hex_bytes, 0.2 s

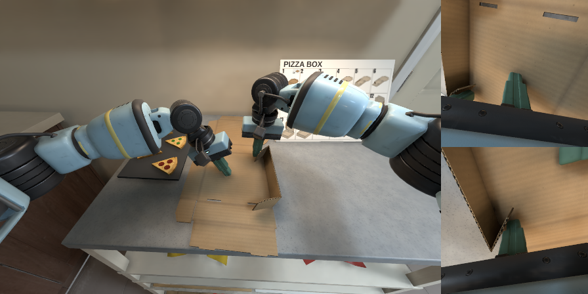R 119 332 383, -1 100 1, -99 -1 11, 0. L 20 347 313, 49 87 -5, -86 50 10, 0. Base. Head 3 39. Camera 363, 0 63 78, 100 0 0

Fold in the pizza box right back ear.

8BC7948038158057F6FFF800800800800800800FFE800800800800800
